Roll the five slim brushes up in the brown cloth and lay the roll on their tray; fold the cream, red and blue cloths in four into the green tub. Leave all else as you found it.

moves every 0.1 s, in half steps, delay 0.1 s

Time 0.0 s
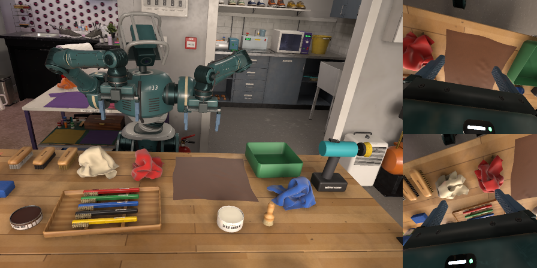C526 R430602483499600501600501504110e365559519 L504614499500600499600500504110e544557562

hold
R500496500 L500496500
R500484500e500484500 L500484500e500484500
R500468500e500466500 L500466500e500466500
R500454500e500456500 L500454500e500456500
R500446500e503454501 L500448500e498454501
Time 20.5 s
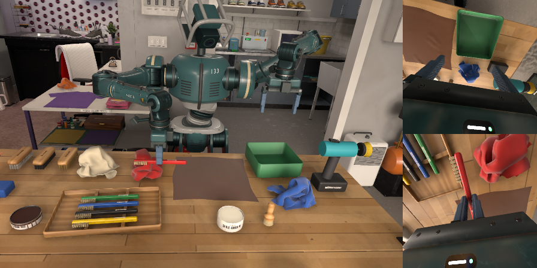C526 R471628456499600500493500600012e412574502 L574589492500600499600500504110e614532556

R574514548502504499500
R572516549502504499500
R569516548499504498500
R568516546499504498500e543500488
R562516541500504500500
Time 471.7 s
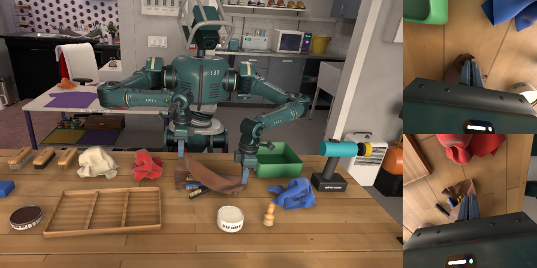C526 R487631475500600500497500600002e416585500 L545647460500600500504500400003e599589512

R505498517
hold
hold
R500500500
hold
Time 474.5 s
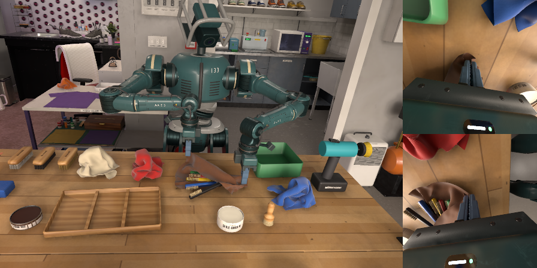C526 R492641493500600500497500600002e418590501 L545647460500600500504500400003e598587512

R503530512
R502528510
R504524509
R503518507
R502514504500500500510
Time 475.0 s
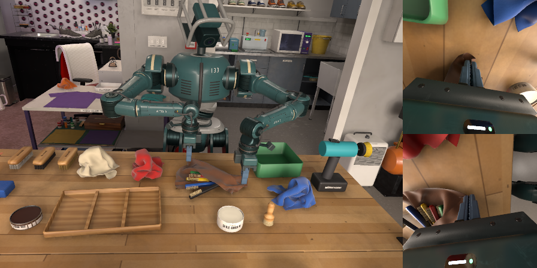C526 R493649496500600501497499600002e418594501 L545647460500600500504500400003e598587512

hold
R500504500500500500517
hold
R500502500
hold
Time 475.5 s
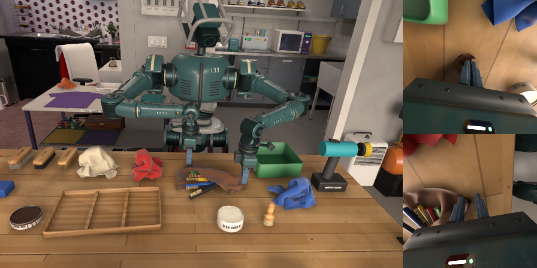C526 R494650496500600500497500600024e418595501 L545647460500600500504500400003e598587512

hold
R498492496
R498482495500500500503
R496470491
R497462488500500500505
R498456486
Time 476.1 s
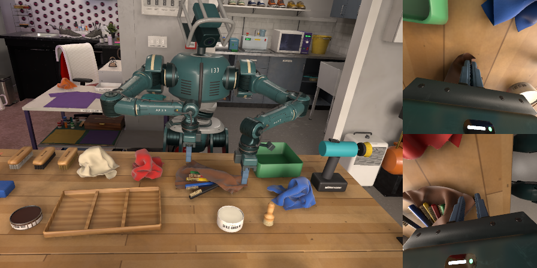C526 R493646495500600500497500600024e418593501 L545647460500600500504500400003e598587512

R497456488500500500506
R498460490
R498470490
R499484494
hold
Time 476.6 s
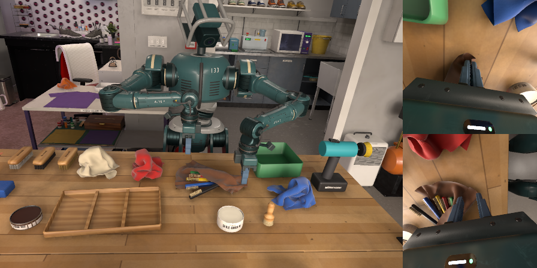C526 R492636492500600500497500600030e418588500 L545647460500600500504500400003e598587512

hold
R503500488500498500506
R506498473500496500512
R505498463500496500500e513488494
R507498456500496500507
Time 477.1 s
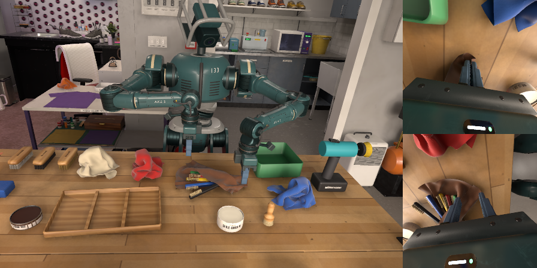C526 R493635488500600500495500600042e419587500 L545647460500600500504500400003e598587512

R509496450500494500500
R510494448500494500506
R510496448500494500500
R511498449500494500506
R510498452497494499500
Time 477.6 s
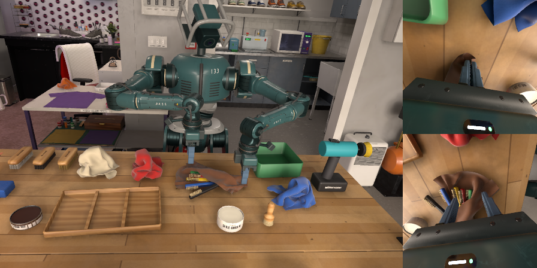C526 R496634474499600501490499599059e424585498 L545647460500600500504500400003e599588512

R507498456497494499500
R506502460500494500500
R507506462500492500505
R508510464500492500500
R508512464500494500503
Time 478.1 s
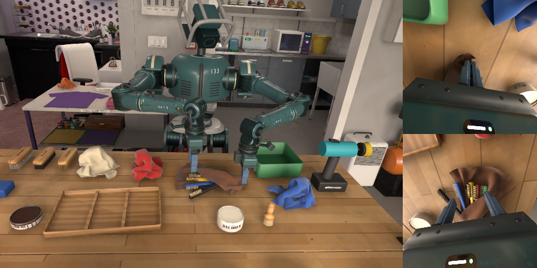C526 R498635463500600501483499599065e431585497 L545647460500600500504500400003e598588512

R508516464498494501500
R506518464498492501500
R507518466499492498500
R506518469499494498505
R505518472500494500500
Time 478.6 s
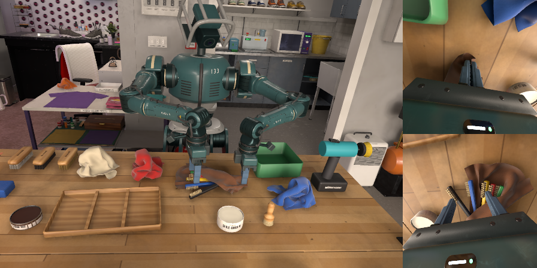C526 R500640453500600501477499597073e438587496 L545647460500600500504500400003e598588512

R507516475498494501503
R505514481498496501500
R503510486
R500506491
hold
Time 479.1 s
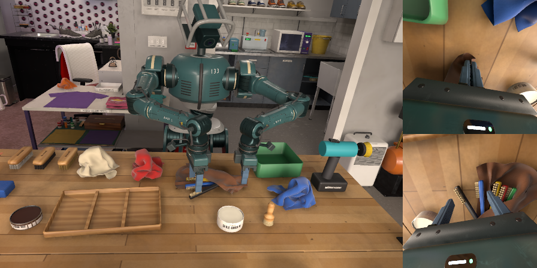C526 R501643447499600501473499596076e444588496 L545647460500600500504500400003e598588512

hold
hold
R500506500
R500512500
R501518502500502500500
R503520501500504500500
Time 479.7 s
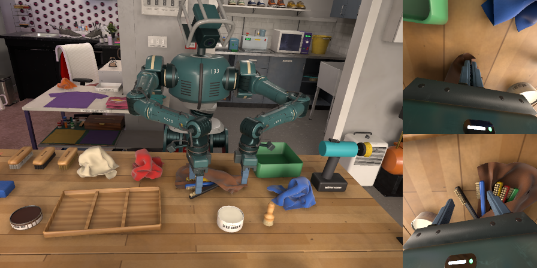C526 R501645447499600500473499596076e444589496 L545647460500600500504500400003e598588512

R503518501500504500500
R501514502e500500500
R498508501500502500500
hold
hold
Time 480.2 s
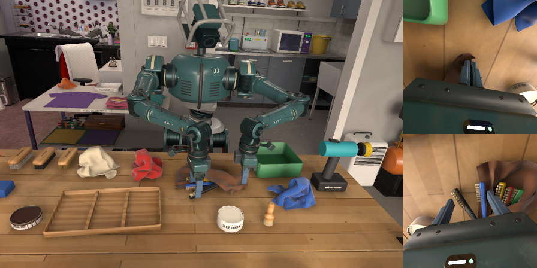C526 R501649448499600500476499597076e444590496 L545647460500600500504500400003e599588512

hold
R500502500
R500506500
R502508499
R502510499
R500510500
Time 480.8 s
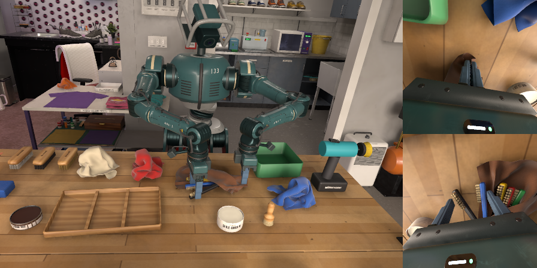C526 R501650448499600500476499597076e445591496 L545647460500600500504500400003e598588512

R498510501
R500508500
R500504500
R500500500
hold
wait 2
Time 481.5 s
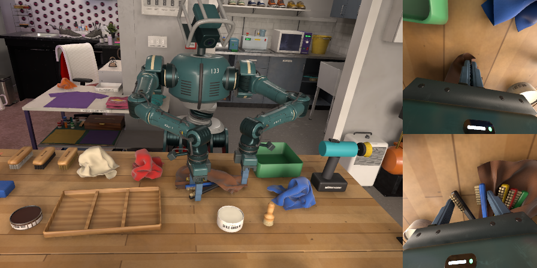C526 R501652448499600500476499597076e445592496 L545647460500600500504500400003e598588512

R499500503500500500495
R498500505500500500491
R498500505
R500500504500500500495
R500500504
R498500505500500500495
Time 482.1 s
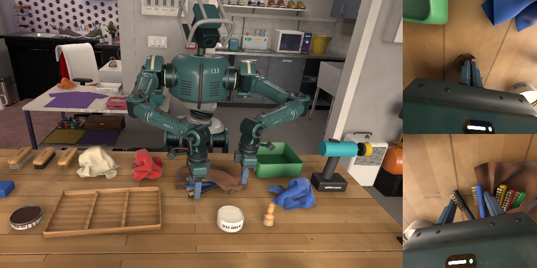C526 R501652449499600500476500597063e444592496 L545647460500600500504500400003e598588512

R498500505
R498500505500500500496
R498500505
R498500505500500500495
R500502504
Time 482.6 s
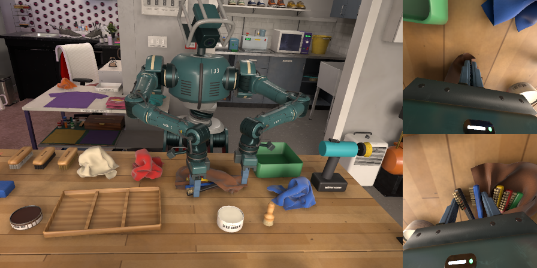C526 R501652450499600500476500597054e442592496 L545647460500600500504500400003e598588512

R500502504502500499496
R498500505
R498500505500500500495
R500500504
R500500504
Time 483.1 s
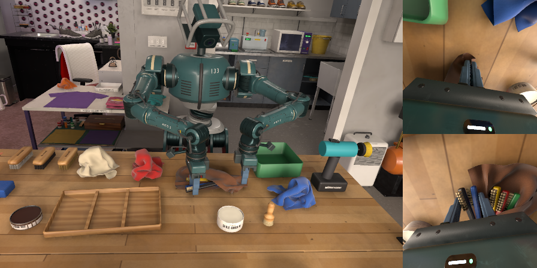C526 R500652451500600501476499597040e440592497 L545647460500600500504500400003e598588512

hold
hold
hold
R499500503500500500497
R499500503500500500496
R499500503
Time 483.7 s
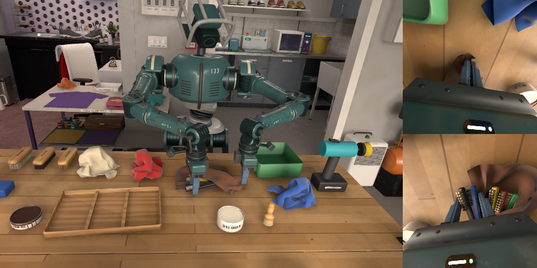C526 R500652452500600501476499597040e440592497 L545647460500600500504500400003e598588512

R500500500500500500497
R500500500
R500500500500500500497
hold
R500500500500500500497
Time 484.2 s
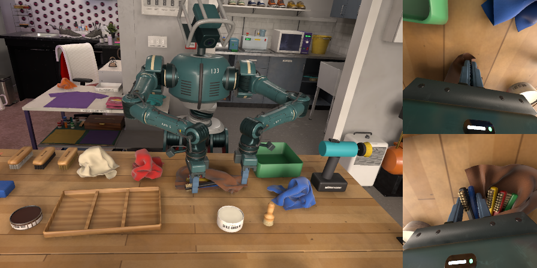C526 R500652452500600501476499597030e440592497 L545647460500600500504500400003e598588512

hold
R500500500500500500497
hold
R500500500500500500497
hold
hold
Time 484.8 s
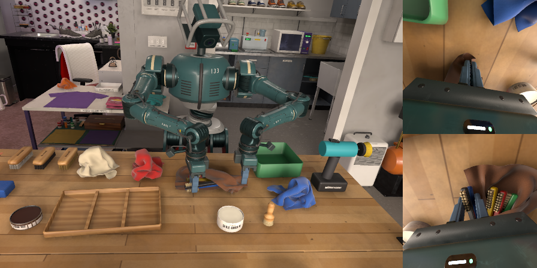C526 R500652452500600501476499597023e440592497 L545647460500600500504500400003e598588512

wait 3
R501494502
R501488502497500499500
R499482503495502498500
R499480503495504498500
R500480504
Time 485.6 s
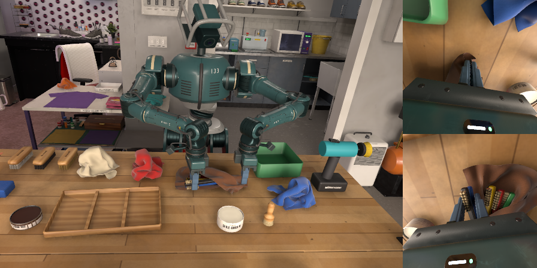C526 R500649453500600498477502597023e438592497 L545647460500600500504500400003e598588512

R500480504497502499500
R501484502497502497500
R501488502497502499500
R500492500
hold
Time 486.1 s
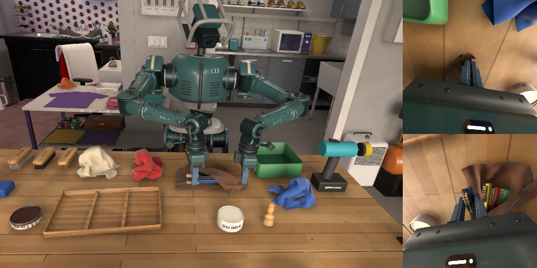C526 R500645454501600495479505598022e435590497 L545647460500600500504500400003e598588512

R500500500
hold
hold
hold
R499500507496504500500
R499500513493508499500
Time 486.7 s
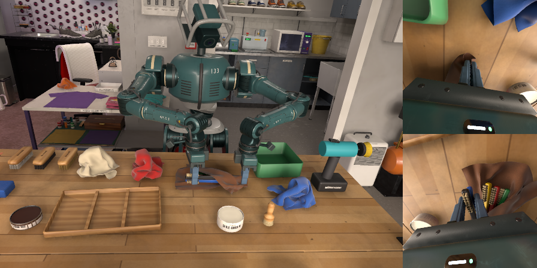C526 R500645454501600495479505598022e436589497 L545647460500600500504500400003e598588512

R499500518491510500500
R498500521491510500500e479496503
R497500523488512499500e477490502
R498498525488514499500e477494503
R498498525488514499500
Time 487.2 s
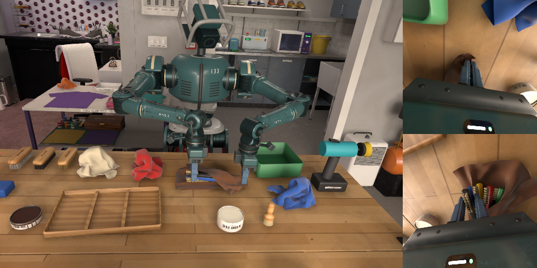C526 R499645459501599486489514598022e430589497 L545647460500600500504500400003e599588512

R500500524489514500500
R499500522489512500500
R498498521489510500500
R499498518491510500500
R500500515496508500500
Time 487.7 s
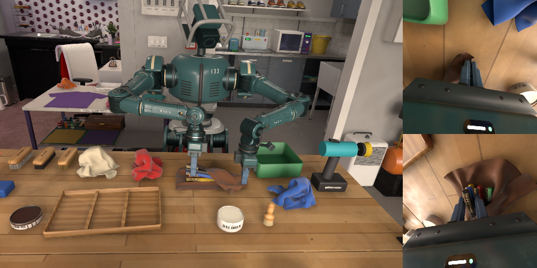C526 R499644465500597475501525597022e426589498 L545647460500600500504500400003e599588512

hold
R499500503500500500497
R498500501500498500508
R500500500
hold
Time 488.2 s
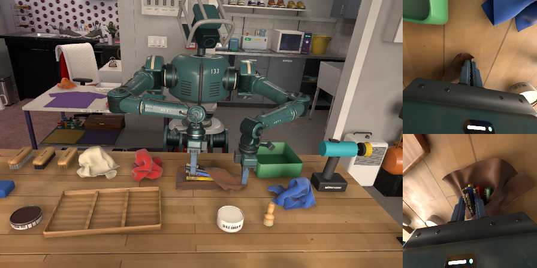C526 R499644467499596473505527596022e426589498 L545647460500600500504500400003e599588512

hold
hold
hold
R500502500
R500504500
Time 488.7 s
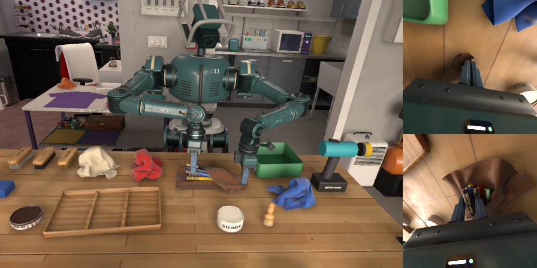C526 R499644467499596473505527596022e426589498 L545647460500600500504500400003e599588512

R501508502
R501508502
R499506503498500501500
R498506501
R500500500
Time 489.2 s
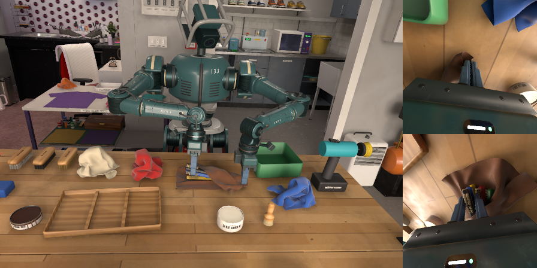C526 R499646467499596472505528596022e426590498 L545647460500600500504500400003e599588512

R500498500503500501500
hold
hold
R500500500
hold
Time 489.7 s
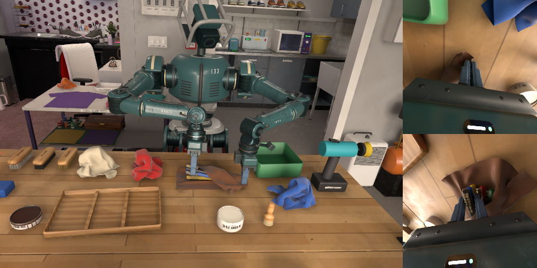C526 R499646467499596473505527596022e426590498 L545647460500600500504500400003e599588512

hold
hold
hold
hold
hold
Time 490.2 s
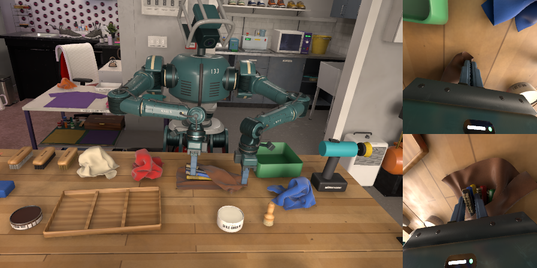C526 R499646467499596473505527596022e426590498 L545647460500600500504500400003e599588512

hold
hold
hold
hold
hold
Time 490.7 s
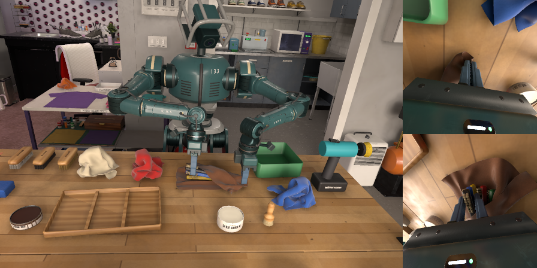C526 R499646467499596473505527596022e426590498 L545647460500600500504500400003e599588512

hold
hold
hold
hold
hold
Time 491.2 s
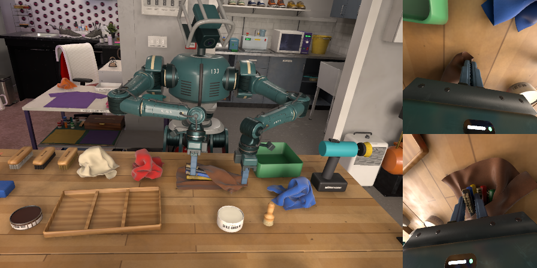C526 R499646467499596473505527596022e426590498 L545647460500600500504500400003e599588512

hold
hold
hold
hold
hold
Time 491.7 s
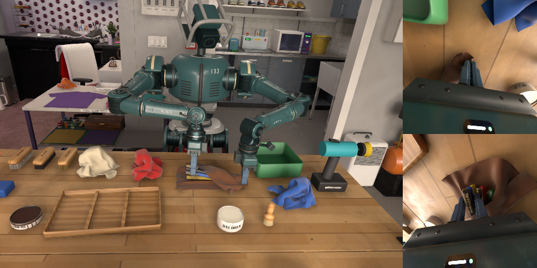C526 R499646467499596473505527596022e426590498 L545647460500600500504500400003e599588512

hold
hold
hold
hold
hold
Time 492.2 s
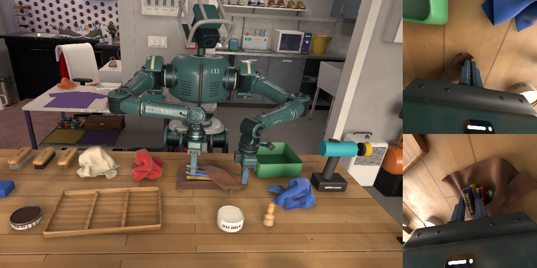C526 R499646467499596473505527596022e426590498 L545647460500600500504500400003e599588512

hold
hold
hold
hold
hold
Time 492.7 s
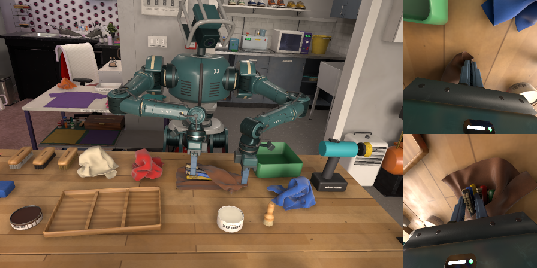C526 R499646467499596473505527596022e426590498 L545647460500600500504500400003e599588512

hold
hold
hold
hold
hold
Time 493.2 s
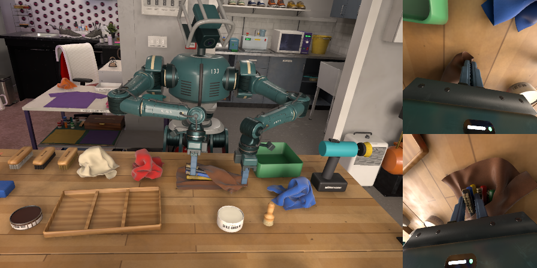C526 R499646467499596473505527596022e426590498 L545647460500600500504500400003e599588512

hold
hold
R499500503500500500510
R500500504500500500507
hold
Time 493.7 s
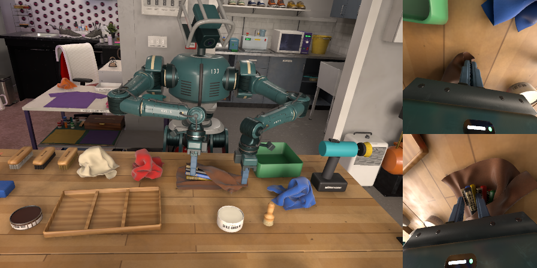C526 R499646467499596473505527596031e426590498 L545647460500600500504500400003e599588512

R499502503500500500503
R500502504
R500502504500500500504
R500500504
R500500504500500500503
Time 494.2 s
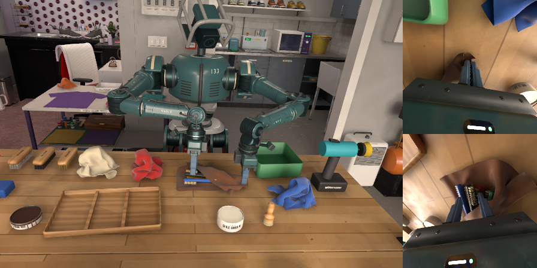C526 R499646468499596473505527596036e426590498 L545647460500600500504500400003e599588512

R500500504
R500502504500500500503
R500502504
R500500504
hold
